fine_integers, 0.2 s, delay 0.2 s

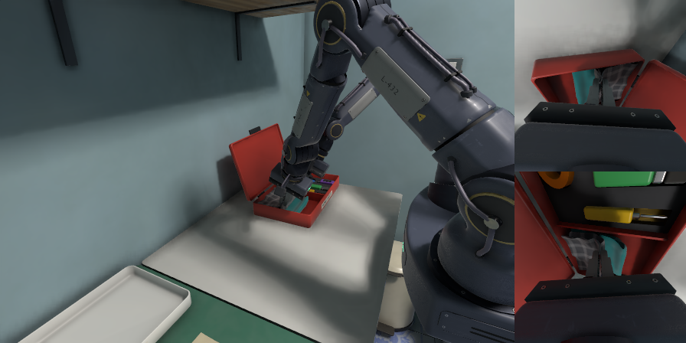R 508 -170 56, 35 34 -87, -93 1 -37, 4. L 510 -76 56, 35 -35 -87, 93 0 38, 4. Base. Camera 190 631 451, 47 -81 -36, -87 -49 -4
50754,-17021,5591,-19161,18007,-308,365,50954,-7554,5630,19161,17921,324,434,0,0,0

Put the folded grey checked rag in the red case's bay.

48818,-16974,4429,-19164,17991,-289,1565,48980,-7541,4454,19155,17931,321,1633,-4,-10,-4
